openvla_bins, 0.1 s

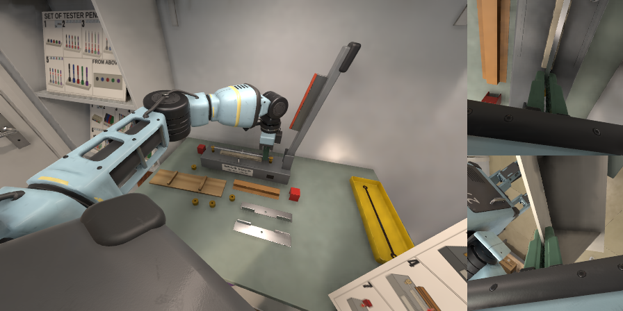R 398 204 72, -47 78 42, 82 21 53, 3. L 128 2 626, 2 78 63, 29 -61 74, 5. Base. Head 37 39. Camera 485, 0 -78 -63

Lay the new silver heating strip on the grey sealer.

128 128 128 128 128 128 1 128 130 130 128 128 128 0 128 128 128 128 128
